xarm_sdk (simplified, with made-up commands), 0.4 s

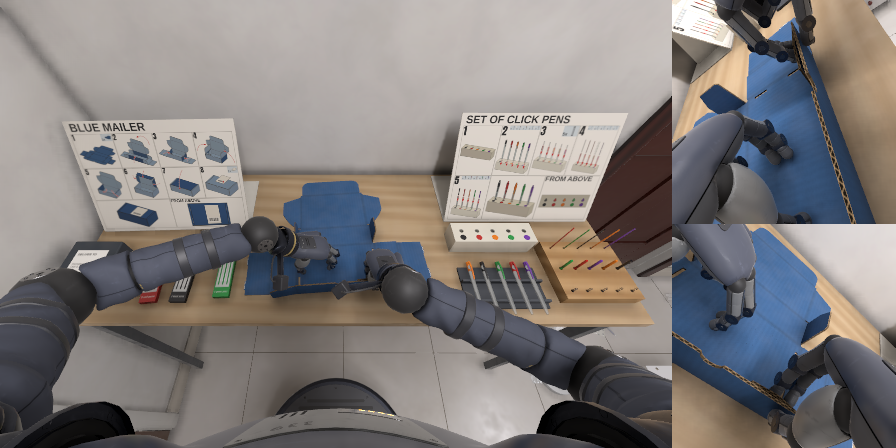R 399 -89 53, 1 -1 -100, 100 8 1, 7, tips 14 35 123, 24 57 125, 5 57 124, -10 43 56, -22 42 51. L 452 48 17, 6 1 -100, -29 96 -1, 54, tips 15 -10 124, 23 -77 125, 7 -80 125, -10 -40 66, -21 -39 59. Base. Head 0 54. Camera 118 -1 672, 59 0 -81, 0 -100 0
right.set_servo_cartesian([398.8, -89.4, 52.8, 179.6, 0.4, 94.4])
right.set_gripper_position(61)
right.move_thumb(13.7, 35.4, 123.3)
right.move_index(23.6, 57.4, 124.9)
right.move_middle(4.9, 57.2, 123.7)
right.move_ring(-9.7, 42.6, 55.9)
right.move_little(-21.9, 41.7, 50.6)
left.set_servo_cartesian([452.3, 47.7, 17.2, -179.4, 3.4, -163.2])
left.set_gripper_position(479)
left.move_thumb(14.6, -9.8, 124.0)
left.move_index(23.5, -77.5, 124.9)
left.move_middle(6.7, -80.4, 125.3)
left.move_ring(-9.6, -40.5, 65.9)
left.move_little(-21.0, -38.7, 59.3)
base.move(0.0, 0.0, 0.0)
head.move(-0.1, 54.3)

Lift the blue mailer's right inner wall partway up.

right.set_servo_cartesian([406.1, -104.2, 105.5, 179.5, -0.4, 100.9])
right.set_gripper_position(466)
right.move_thumb(14.4, 11.3, 123.5)
right.move_index(23.6, 81.3, 124.2)
right.move_middle(5.9, 77.2, 124.7)
right.move_ring(-9.7, 40.6, 61.9)
right.move_little(-21.9, 39.5, 54.7)
left.set_servo_cartesian([450.9, 52.5, -3.6, -180.0, 3.0, -163.4])
left.set_gripper_position(445)
left.move_thumb(15.5, -16.6, 124.8)
left.move_index(23.5, -81.5, 125.9)
left.move_ring(-9.6, -40.2, 65.3)
left.move_little(-20.7, -38.6, 59.3)
base.move(0.2, 0.0, 0.0)
